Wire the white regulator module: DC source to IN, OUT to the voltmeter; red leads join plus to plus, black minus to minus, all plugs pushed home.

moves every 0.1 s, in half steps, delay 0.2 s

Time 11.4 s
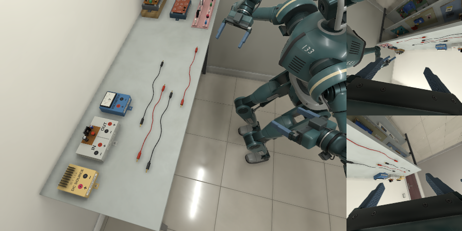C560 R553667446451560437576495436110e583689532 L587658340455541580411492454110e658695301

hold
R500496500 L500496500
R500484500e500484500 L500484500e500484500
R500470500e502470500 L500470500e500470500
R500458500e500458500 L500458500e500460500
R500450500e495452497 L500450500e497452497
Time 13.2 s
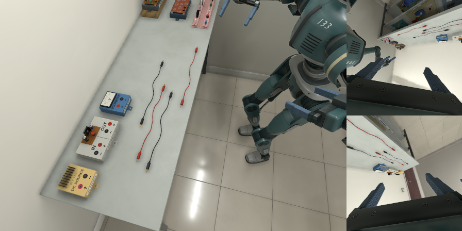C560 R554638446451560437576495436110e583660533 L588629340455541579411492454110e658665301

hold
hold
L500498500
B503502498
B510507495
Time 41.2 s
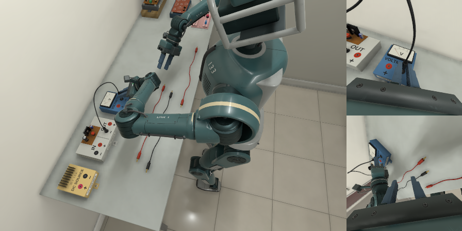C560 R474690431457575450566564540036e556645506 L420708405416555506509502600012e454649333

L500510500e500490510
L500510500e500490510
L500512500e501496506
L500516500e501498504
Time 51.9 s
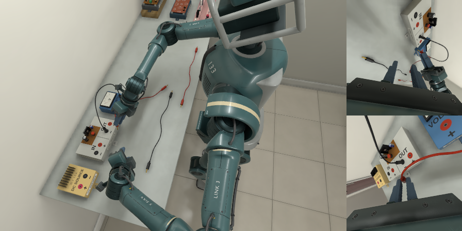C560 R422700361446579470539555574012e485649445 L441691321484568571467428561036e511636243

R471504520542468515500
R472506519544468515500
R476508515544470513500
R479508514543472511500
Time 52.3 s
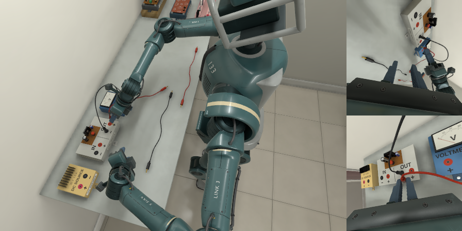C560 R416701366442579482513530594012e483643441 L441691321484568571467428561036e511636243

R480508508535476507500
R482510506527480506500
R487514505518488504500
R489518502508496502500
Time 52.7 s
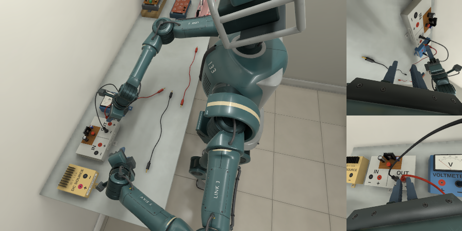C560 R411703368439579493493503600012e482640434 L441691321484568571467428561036e511636243

hold
R500504498
hold
hold
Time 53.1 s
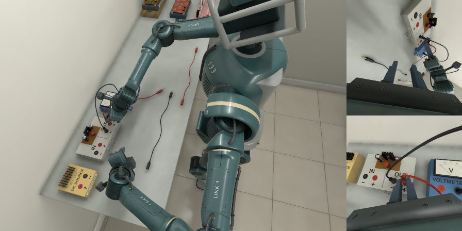C560 R410705369438578495492500600012e482641432 L441691321484568571467428561036e511636243

hold
hold
hold
hold
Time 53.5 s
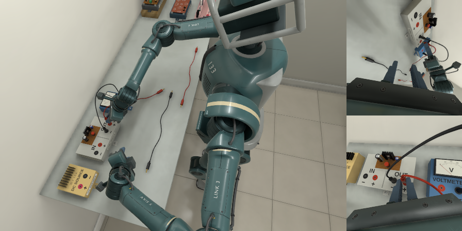C560 R410706369438578495492500600012e482641432 L441691321484568571467428561036e511636243

hold
hold
hold
R500502500
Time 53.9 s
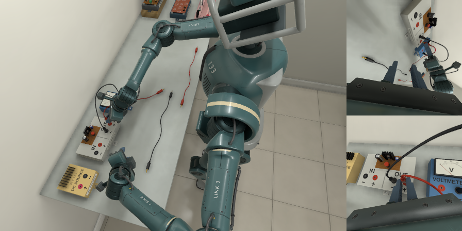C560 R410706369438578495492500600012e482641432 L441691321484568571467428561036e511636243

R500506500
R500508500
R500510500
R502512500
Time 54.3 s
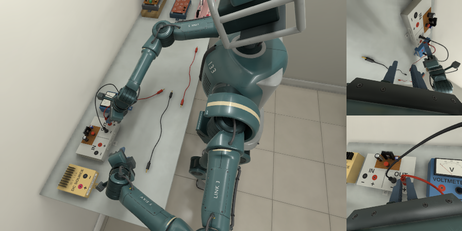C560 R410707369438579495492500600012e482641432 L441691321484568571467428561036e511636243

R502512500
R500510500
R500510500
R500514500
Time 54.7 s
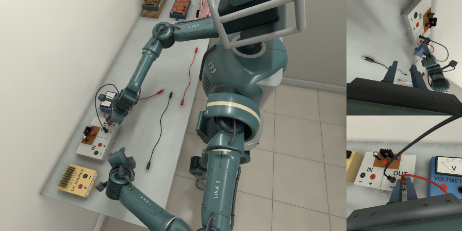C560 R410709369438578495492500600012e482643432 L441691321484568571467428561036e511636243

R500518500
R500520500
R500518500
R500522500
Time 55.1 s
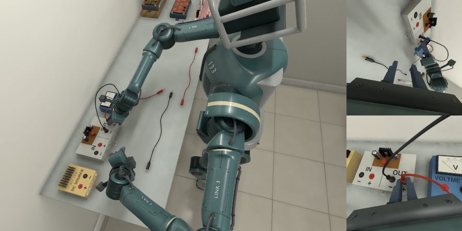C560 R410710369438578495492500600012e482644431 L441691321484568571467428561036e511636244

R500526500
R500530500
R500534500
R500536502
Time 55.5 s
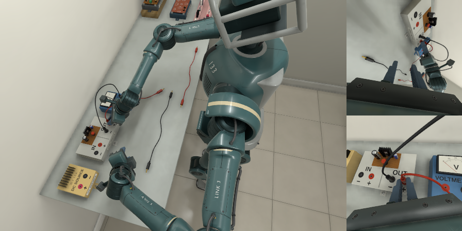C560 R410711369436577495492500600012e482644431 L441691321484568571467428561036e511635244

R500538500
R496504499500500498500
R498504500501500496500
hold
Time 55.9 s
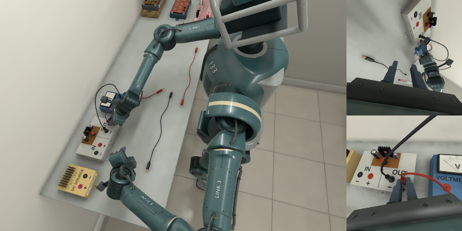C560 R410712369436576495492500600012e482645431 L441691321484568571467428561036e511636244

hold
hold
hold
R500500500499498496500
R500496500
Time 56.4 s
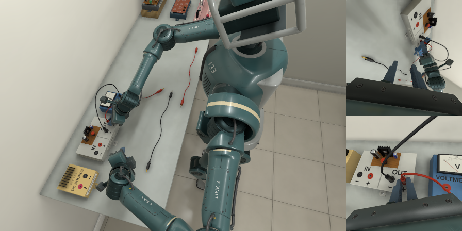C560 R410712369437577495492500600012e482645431 L441691321484568571467428561036e511636243

hold
R500496500
hold
hold
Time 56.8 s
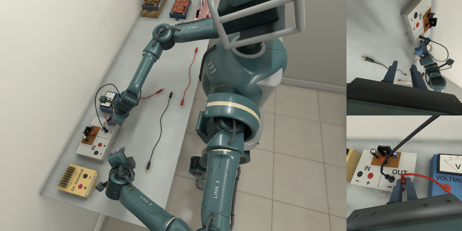C560 R410712369438578494491500600012e482644431 L441691321484568571467428561036e511636243

R500500500
hold
hold
L500502500
R500500500500500500514
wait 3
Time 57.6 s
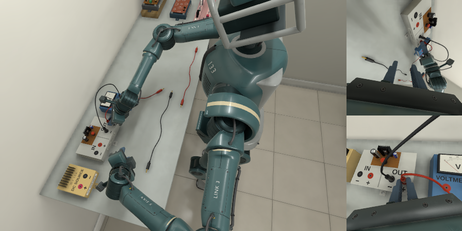C560 R410712369438578494491500600022e482644431 L441691321484568571467428561036e511636243

R506498501
R516488503
R529478506 L501500504
R549466512 L505502517
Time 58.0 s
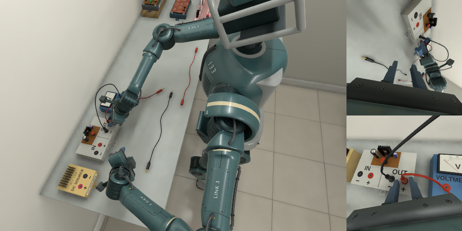C560 R411711369438578494491500600026e482643433 L441691321484568571467428561036e511636243

R563454522495504497500 L510504539501502496500
R575444534483514494500 L515506563501502488500
R580440546471522490500 L519508586500504482500
R576440555462528486500 L523510605500506471500
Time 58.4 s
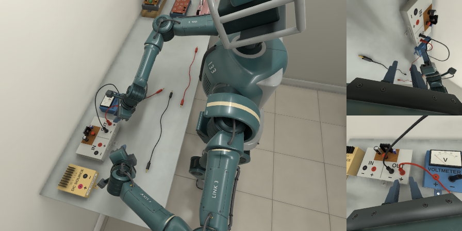C560 R422703372439579493493504600026e483636445 L442692327486568572465429561036e506635245

R573442562458530485505 L525510616497506465500
R569444572459532483500 L524512618495506464500e387482572
R567446580459534481505 L524514618495508466500e388480587
R564452585459534481500 L524514618493506468500
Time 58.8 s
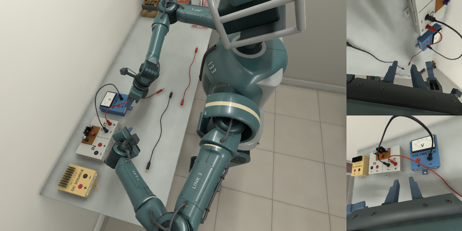C560 R439689385444581482515531594031e492633469 L447694351505570571453439564036e483631257

R561458589459532479500 L526516618491506467500
R556464594460532477500 L525518616489506467500
R548472600462532478500 L525520614486506468500
R541480605464530478500 L525524614484508468500e440514637
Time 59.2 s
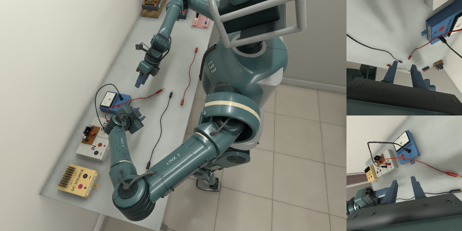C560 R453679404450581470543553573035e513633492 L453698377527570566442457570036e462631280

R538488600468526479500 L527528612480508467500
R539494584477518485500 L528534610476508468500
R538500561488510491500 L530540598477508473500
R533504538 L530546582484506480500
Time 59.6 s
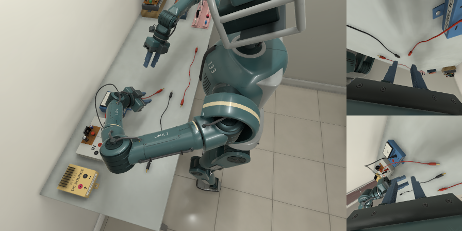C560 R462675426455579459564561547035e540635505 L458703403549569553439484578036e452637312

R523502519 L524546560492502490500
R511502506 L517538534497500497500
L509526516
L503512505
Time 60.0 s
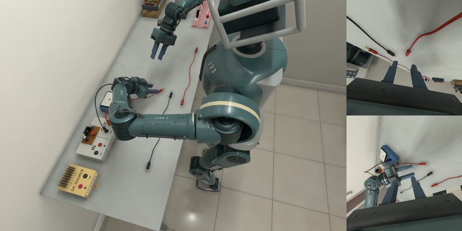C560 R469675434455579458567561543035e549635507 L464713419560567544441500581036e454646331

hold
hold
hold
L505506505500500500496
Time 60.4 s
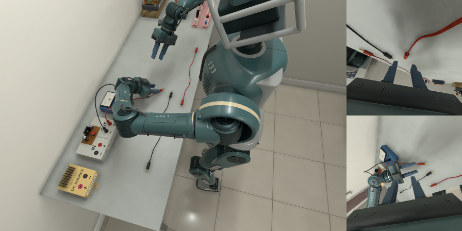C560 R469675434456579458567561543035e549635507 L465715420560567544441500581036e454647332

L510516510502500500491
L514528513e505514515
L514534513500498500500e506516518
L510530508
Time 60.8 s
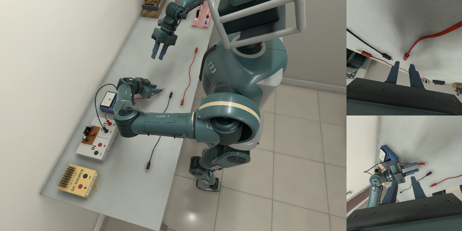C560 R469675434456579458567560543035e549635507 L467719422560567544441500581027e454649334

L503520503
R500500500 L500510500
L500504500
R500500500498500500500
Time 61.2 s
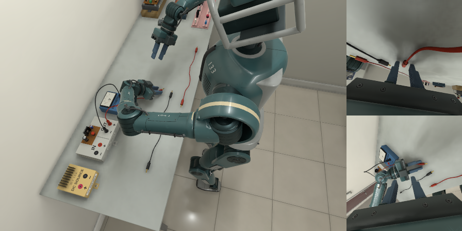C560 R469675434456579458567560543035e549635507 L468724423560567544440500580027e456651335

L500500500500500500474
hold
hold
hold
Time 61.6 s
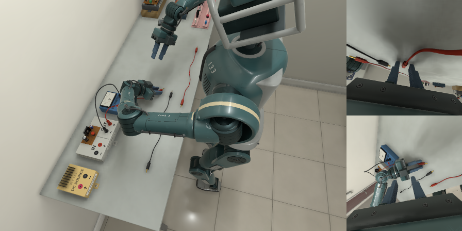C560 R469675434456579457567561542035e549635507 L468724423560567544440500580016e456652335

hold
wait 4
Le504522491
L502500502e508536483
Le509538486
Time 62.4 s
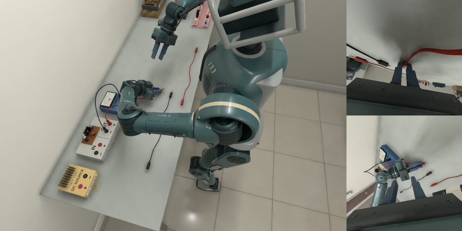C560 R469675434456579457567561542035e549635507 L468724423560567544440500580012e456653335

Le511536486
L500498500e511534488
L498488500e504516489
L497474497502500500500e494494489
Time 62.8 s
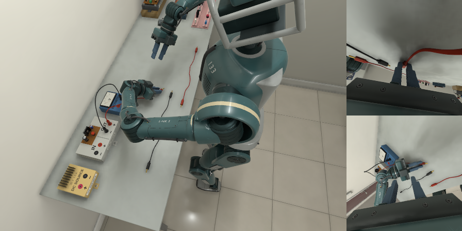C560 R469675434456579457567561542035e549635507 L468724423560567544440500580012e458661332

L490454492507500506500
L481438484512498513500
L470438475519496526500
L465448472525496538500
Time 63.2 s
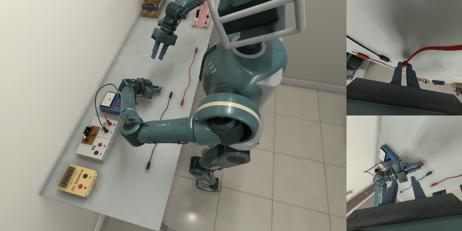C560 R469675434456579457567561542035e549635507 L467716422557567547440495580012e456657325

L462458469525496546500
L458468467522496550500
L456474466516498550500
L452480465510498551500
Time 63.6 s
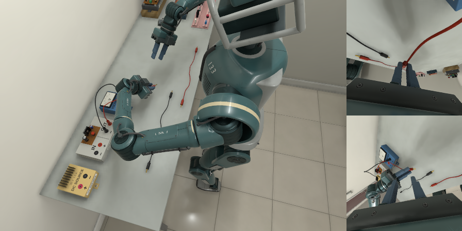C560 R469675434456579457567561542035e549635507 L459705415533572561444464574012e454648308

L450484467505498554500
L448488466499500553500
L447492468493500554500
L447494470487500552500
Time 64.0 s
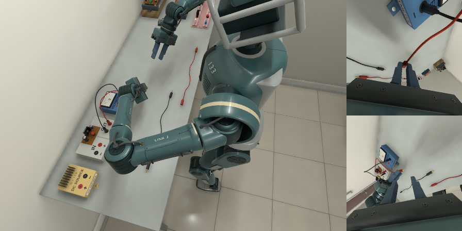C560 R469675434456579457567561542035e549635507 L448701408502575566463440571012e454639299

L447498472481500551500
L448500475477500550500
L450502477472500547500e493480523
L451502479466500544500
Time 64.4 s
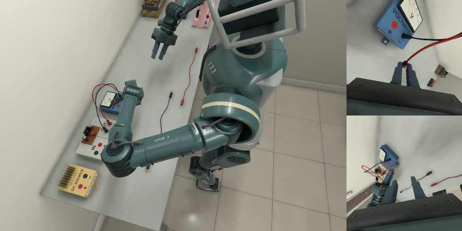C560 R469675434456579457567561542035e549635507 L436700401472577557488438578012e454635298

L455504482461500541500
L459508483458500536500
L464508486455500529500
L470508489454500523500
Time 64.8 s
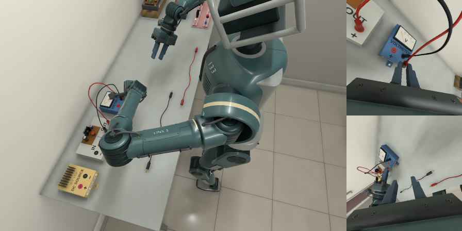C560 R469675434456579457567561542035e549635507 L426701396447577536505460592012e452631309

L475510493460498516500
L478512495469498512500
L482516496480500506500
L488520498491500502500
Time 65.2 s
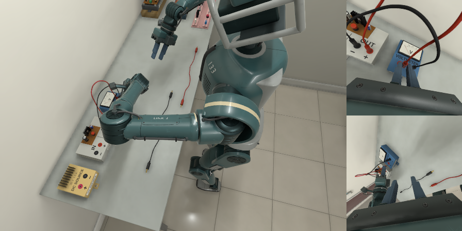C560 R469675434456579457567561542035e549635507 L420703394435575511509493599012e452628323

L494514499
hold
hold
hold
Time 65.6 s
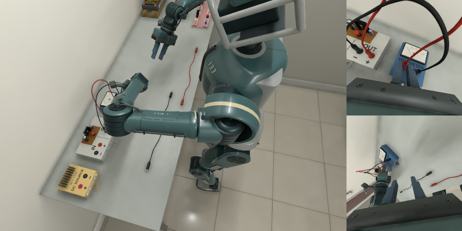C560 R469675434456579457567561542035e549635507 L417706394433574506509499600012e452629325

hold
hold
L502504502
L502508502
L500510500
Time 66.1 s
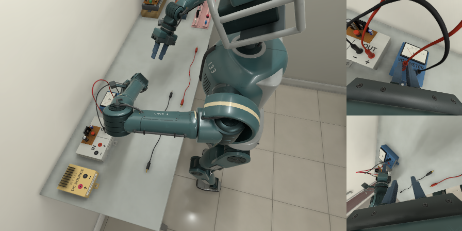C560 R469675434456579457567561542035e549635507 L418707394433574507509499600012e452630325

L500510500
L500512500
L500512500
L500512500
